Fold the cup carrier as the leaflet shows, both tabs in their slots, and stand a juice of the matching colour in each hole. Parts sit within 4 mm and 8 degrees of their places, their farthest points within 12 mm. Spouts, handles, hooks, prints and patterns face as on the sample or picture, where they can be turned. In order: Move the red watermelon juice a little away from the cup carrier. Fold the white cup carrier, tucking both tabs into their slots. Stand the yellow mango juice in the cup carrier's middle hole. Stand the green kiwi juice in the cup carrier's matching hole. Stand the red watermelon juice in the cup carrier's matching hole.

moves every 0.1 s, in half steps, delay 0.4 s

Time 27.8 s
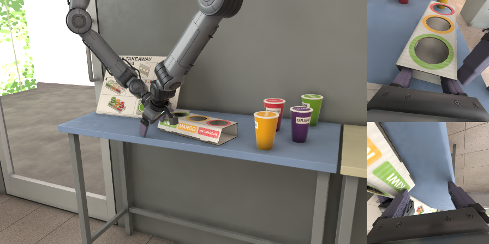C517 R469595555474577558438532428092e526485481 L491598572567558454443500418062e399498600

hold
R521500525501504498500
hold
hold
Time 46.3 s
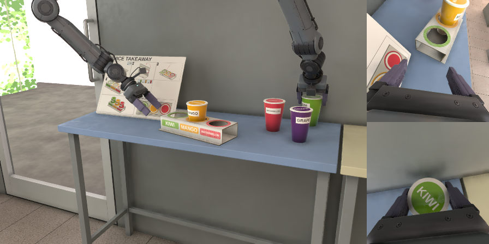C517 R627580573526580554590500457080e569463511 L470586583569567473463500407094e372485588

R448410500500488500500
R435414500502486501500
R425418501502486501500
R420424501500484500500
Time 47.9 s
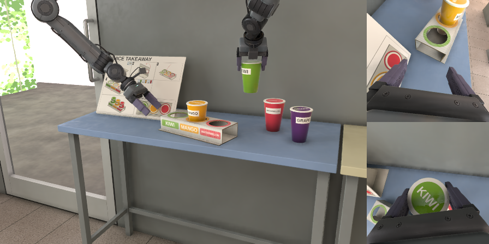C517 R560545573506580560599500490080e570437478 L470586583569567473463500407094e372486588

R392496500500486500500
R392496500499486502500
R390496499501486503500
R391500497501486503500
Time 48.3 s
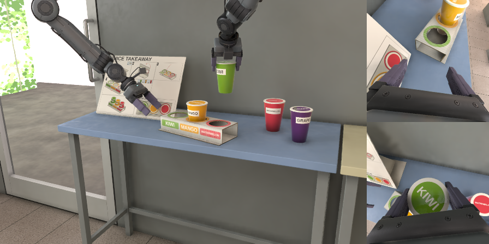C517 R538544573500580560600500500080e570440479 L470586583569567473463500407094e372485588

R394510496500486500500e481562535
R403526499500486500500
R430554500500486500500
R461572497500488500500
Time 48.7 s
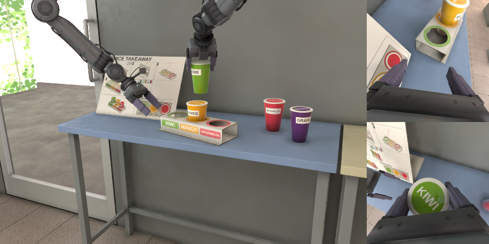C517 R514544573493580560599501510080e568450483 L470586583569567473463500407094e372485588

R483562498500490500500
R494542499500494500500
R499520497
hold
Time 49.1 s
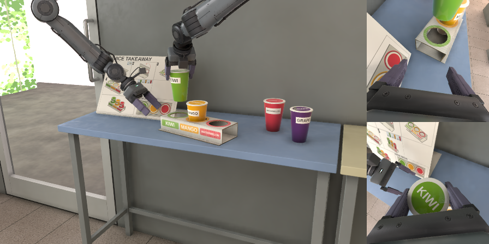C517 R496554573487580559598500521080e563464491 L470586583569567473463500407094e372486588

R501496498
hold
hold
hold
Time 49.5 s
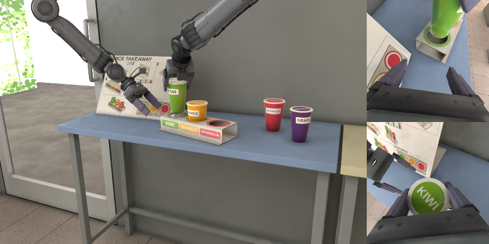C517 R494562573485580559597500524080e560469495 L470586583569567473463500407094e372486588

R500508500500498500500
R502522501
R502534501
R501544498
R500546500
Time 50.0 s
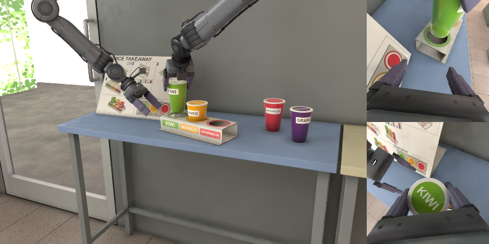C517 R494563573485580559597500525080e560469495 L470586583569567473463500407094e372486588

R500542500
R501530498
R501520498500500500500
R501512498
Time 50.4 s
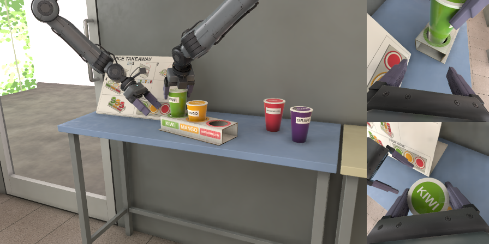C517 R494571573484579559597500525080e558472497 L470586583569567473463500407094e372486588

R501508498
R501504498
hold
hold
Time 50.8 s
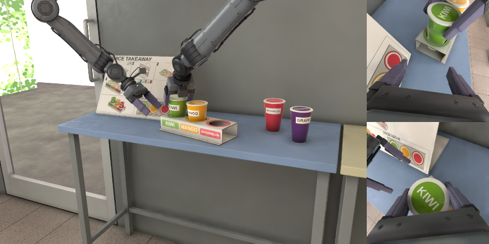C517 R494578573484579559597501525080e555476500 L470586583569567473463500407094e372486588

R500502500500500500514
hold
hold
hold
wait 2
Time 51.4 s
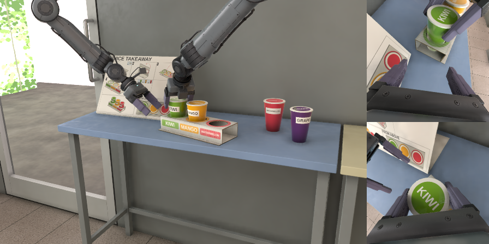C517 R494579573485579559597500525080e555476500 L470586583569567473463500407094e372486588

R500496500
R501484498
R503466495e515482492
R507442490500506500500e522470480
R515426488500514500500
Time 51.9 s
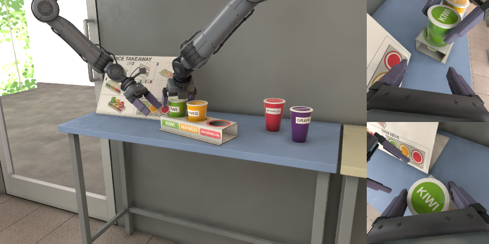C517 R494579573484579559597500525094e555476500 L470586583569567473463500407094e372486588

R535438485499524502500
R557460487497532501500
R568482491498536499500
R573496493500538500500
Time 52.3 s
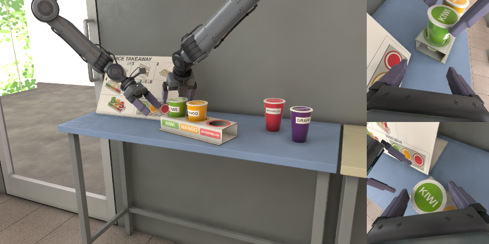C517 R495569572486579559598500522094e559470495 L470586583569567473463500407094e372485588

R574502492500538500500
R577502491498538499500
R575502490498538499500
R574500492498538499500
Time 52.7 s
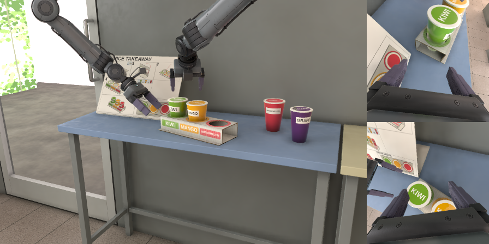C517 R508562569501580560600501497094e560465488 L470586583569567473463500407094e372485588

R574500492498538499500
R575502490497536501500
R574502489499536502500e509488500
R576500488498538499500
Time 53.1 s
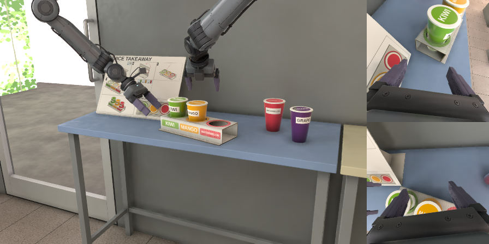C517 R525562567518581556595501469094e560463485 L470586583569567473463500407094e372485588

R574500489498538499500
R572502488499538502500
R573502486499538502500
R575500487498538499500
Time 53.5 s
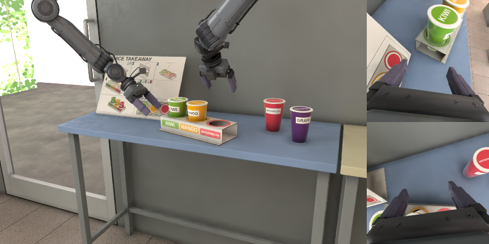C517 R541562564532582548582501443094e562460484 L471586583569567473463500407094e372485588

R572500488497536501500
R572502488499536502500
R573504486499538502500
R568508486497538501500
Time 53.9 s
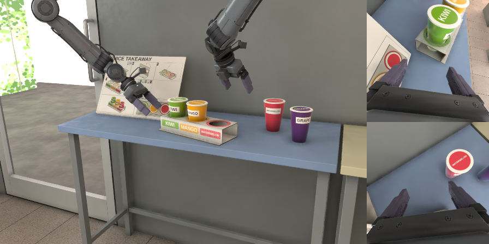C517 R556563562543582537565501424094e562459483 L470586583569567473463500407094e372485588

R563516488499536502500
R555522490499532502500
R539518491499524502500
R525512495500514500500
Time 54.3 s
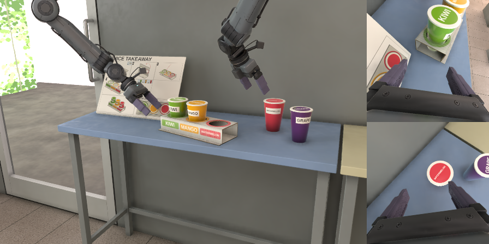C517 R572563559551583523540500409094e563457483 L470586583569567473463500407094e372485588

R511508497500506500500
hold
hold
hold
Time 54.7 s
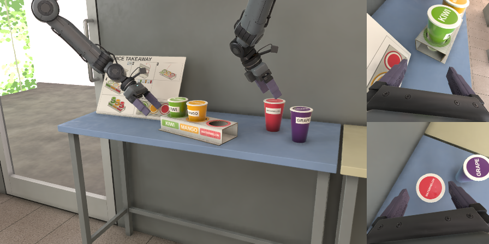C517 R584567557554583510517500402094e562460485 L470586583569567473463500407094e372485588

R504512500
R510526498
R513536500
R512542502
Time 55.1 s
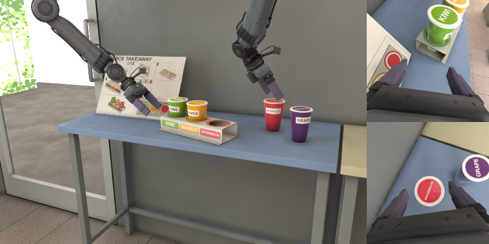C517 R585568556555583508515500401094e562461485 L470586583569567473463500407094e372485588

R512538502
R510530503
R506516501
hold
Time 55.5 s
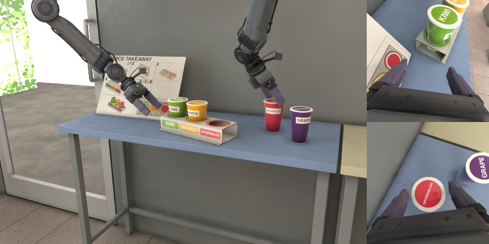C517 R588575556555583508515500401094e561465489 L470586583569567473463500407094e372485588

hold
R501500498499502497496
hold
R498500499500500500500
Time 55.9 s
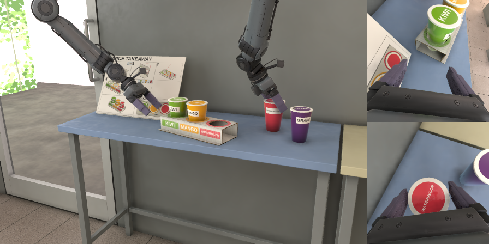C517 R589580557555583508515500401094e560467491 L470586583569567473463500407094e372485588

R500500500
R500500500500500500496
hold
R500500500500500500496
hold
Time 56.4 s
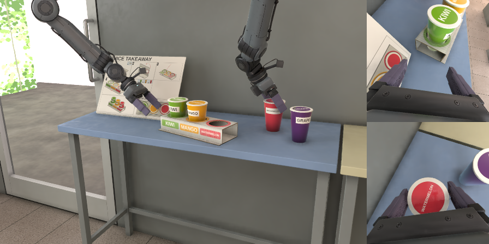C517 R589580556555583508514500401090e560467491 L470586583569567473463500407094e372485588

R500500500500500500496
hold
R500500500500500500496
hold
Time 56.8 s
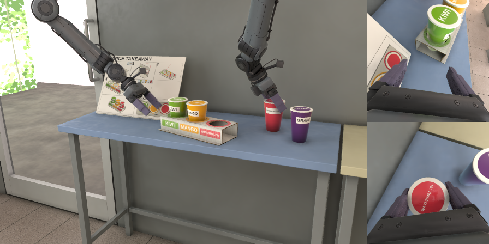C517 R589580557555583508514500401082e560467491 L470586583569567473463500407094e372485588

R500498500
R500488500
R498472499
R485454494500502500500
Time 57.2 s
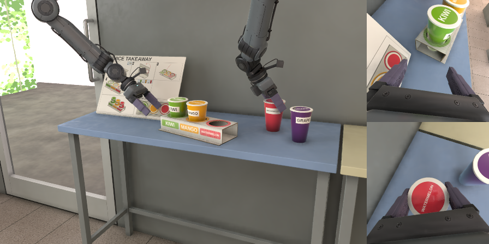C517 R589580557555583508514500401079e560467491 L470586583569567473463500407094e372485588

R465444489500504500500
R441448478500510500500
R426456473500514500500
R416466470500516500500
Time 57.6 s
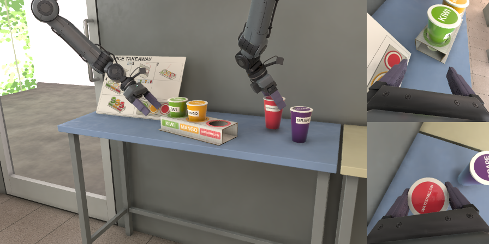C517 R589576556555583508514500401079e561466490 L470586583569567473463500407094e372485588

R414472471500516500500
R414478471500516500500
R412484470500516500500
R410492469500516500500
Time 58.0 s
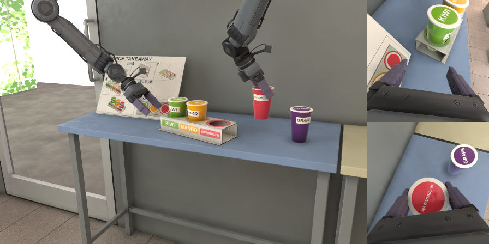C517 R572564550556583502504500400079e561460483 L470586583569567473463500407094e372485588

R413498468500516500500
R417500468500516500500
R426500473500514500500
R445504480500510500500
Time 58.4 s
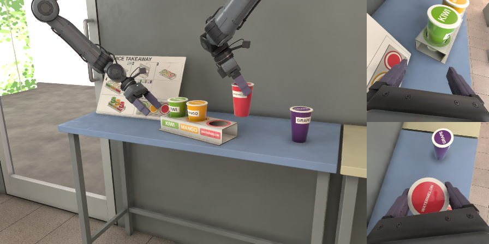C517 R555561544555583496494500400079e563460487 L470586583569567473463500407094e372485588

R465506489500506500500
R485504494
hold
R500498500
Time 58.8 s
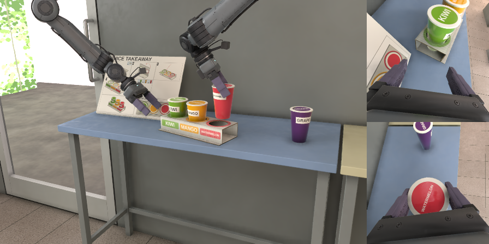C517 R537561538555583490482500402079e567465504 L470586583569567473463500407094e372485588

hold
R499500502
R502510501498500499500
R502522501
R498534499
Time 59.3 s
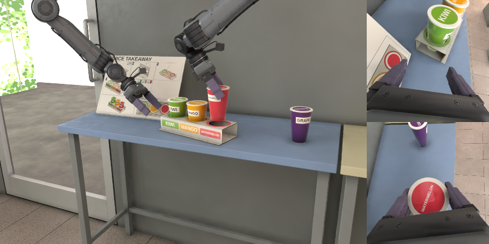C517 R535562537555583489481500402079e566466506 L470586583569567473463500407094e372485588

R498544499
R500546500
R500542500
R500530500
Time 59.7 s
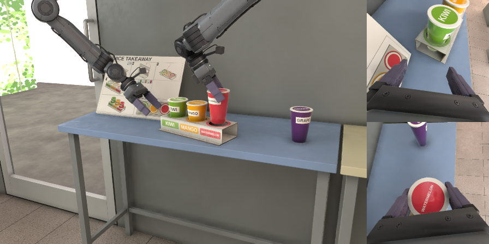C517 R535566537555583489481499402079e564468505 L470586583569567473463500407094e372485588

R500520500
R500514500
R500510500
hold
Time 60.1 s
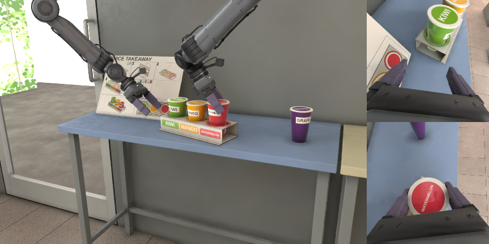C517 R535576537555583489481499402079e557474501 L470586583569567473463500407094e372485588

hold
hold
hold
R500502500500502500515
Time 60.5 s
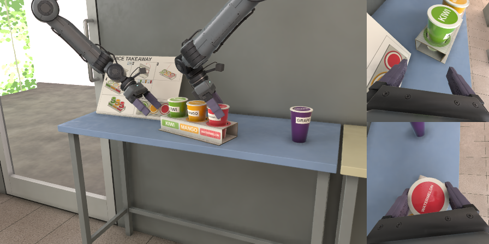C517 R535579537555583489481500402079e556475501 L470586583569567473463500407094e372485588

hold
hold
hold
hold
R500500500
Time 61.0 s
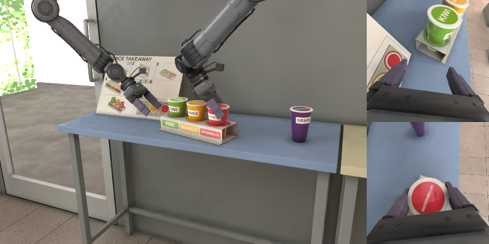C517 R535579537555583489480500402079e555476500 L470586583569567473463500407094e372485588

hold
hold
hold
Re488510498
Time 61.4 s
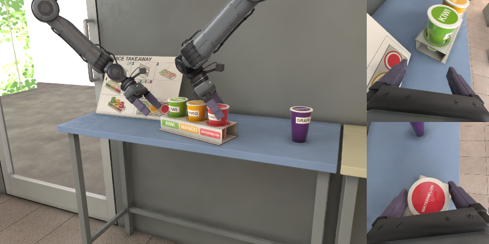C517 R535579537555583489480500402094e555476500 L470586583569567473463500407094e372485588

Re480516496
Re480516496
Re480514496
R502500501e478516495
Re474518493
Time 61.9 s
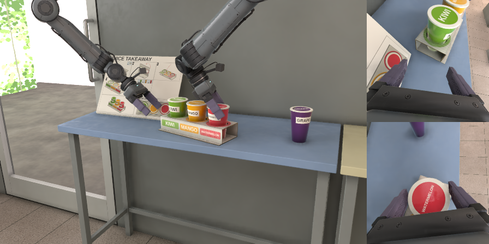C517 R535579537555583489480500402094e554477500 L471586583569567473463500407094e372485588

Re470518489
Re467516485
Re465516481
Re459516479
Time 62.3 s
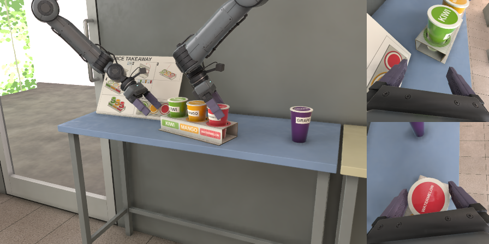C517 R535579537555583488480500402094e549480498 L470586583569567473463500407094e372485588

Re457514475
Re454512471
Re450512470
Re448510470
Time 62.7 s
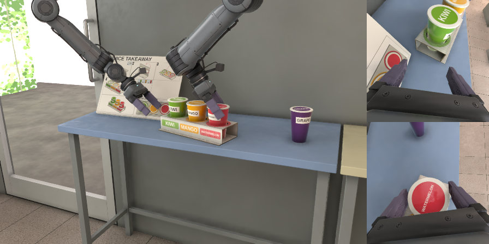C517 R535579537555583488480499402094e542484494 L470586583569567473463500407094e372485588

R499500502e445508471
Re441506474
Re439506475
Re436504476
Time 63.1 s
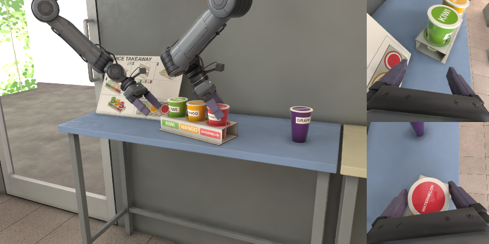C517 R535579537555583488480499402094e529487486 L471586583569567473463500407094e372486588

Re434504479
Re430502483
Re428500487
Re425498492
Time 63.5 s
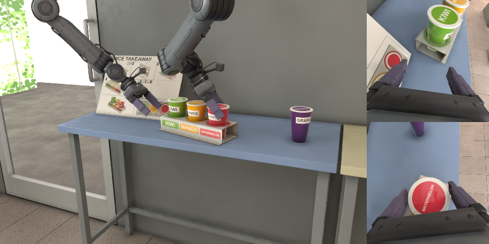C517 R535579537555583488480499402094e516488481 L470586583569567473463500407094e372485588

Re424498499
Re424496503
R498490499e444496503
R497478501e475494496
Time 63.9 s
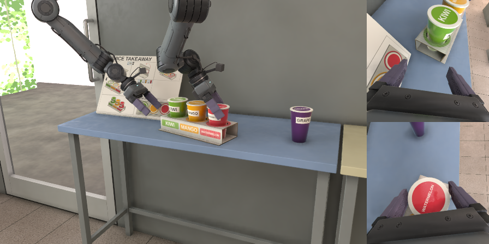C517 R535579537555583488480499402094e500488478 L470586583569567473463500407094e372485588

R495456502e487492491
R489436503e466488491
R477424497e430480491
R468420488e405466491
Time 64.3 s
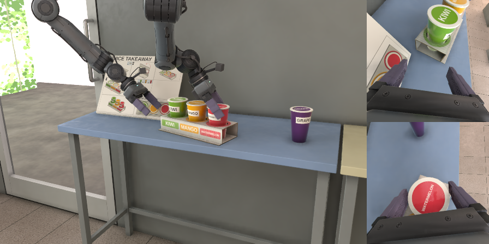C517 R535578537555583488480499402094e489487478 L470586583569567473463500407094e372485588

R462424478e399454490
R460434472e405446488
R466450475e432454487
R475466483e465470489
